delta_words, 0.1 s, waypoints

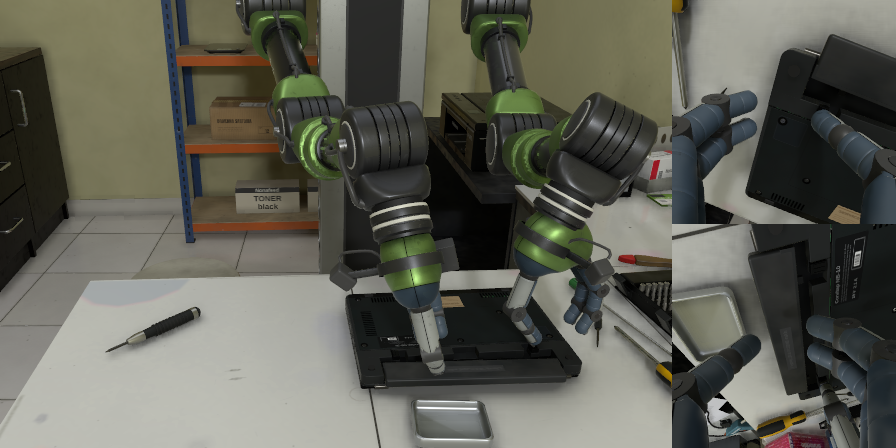R 109 393 563, 28 95 15, 1 -16 99, 34, tips 0 -26 145, 12 25 147, -12 25 147. L 269 406 624, 20 98 5, -94 21 -27, 41, tips 0 30 146, 12 -28 146, -12 -28 146. Camera 455, 0 40 92, 100 -1 0

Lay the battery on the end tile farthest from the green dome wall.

R right 39 down 7 away 4 tipnear 3 ccw 6 tipleft 13t500500500i500500500m500500500 L right 2 down 7 tipaway 0 open 1t500500500i500499500m500499500
